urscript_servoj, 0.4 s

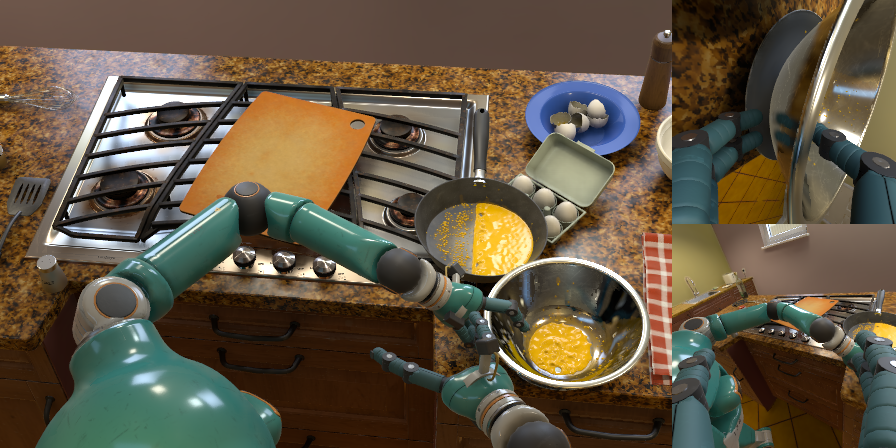R joints 62 54 31 123 -59 87 -78, 346 -177 346, 16 96 -23, 96 -21 -19, 126, tips 0 -75 146, 12 74 147, -12 74 147. L joints 95 40 -67 98 -128 51 42, 601 -94 52, 55 -55 -63, 44 -45 78, 41, tips 0 31 145, 12 -28 146, -12 -28 146. Torso joints 431. Camera -196 -756 1438, 39 56 -73, 78 -62 -6
servoj([1.0888, 0.9358, 0.5369, 2.1538, -1.0272, 1.5268, -1.3698]) # right
rq_move(0) # right
set_thumb([0.000, -0.075, 0.146]) # right
set_index([0.012, 0.074, 0.147]) # right
set_middle([-0.012, 0.074, 0.147]) # right
servoj([1.6656, 0.6971, -1.1642, 1.7037, -2.2418, 0.8936, 0.7333]) # left
rq_move(171) # left
set_thumb([0.000, 0.031, 0.145]) # left
set_index([0.012, -0.028, 0.146]) # left
set_middle([-0.012, -0.028, 0.146]) # left
set_torso([0.431])

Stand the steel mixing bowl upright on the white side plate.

servoj([1.0914, 0.9374, 0.5365, 2.1523, -1.0269, 1.5266, -1.3697]) # right
servoj([1.6898, 0.6962, -1.1683, 1.6899, -2.1791, 0.9229, 0.7032]) # left
rq_move(151) # left
set_index([0.012, -0.037, 0.148]) # left
set_middle([-0.012, -0.036, 0.147]) # left
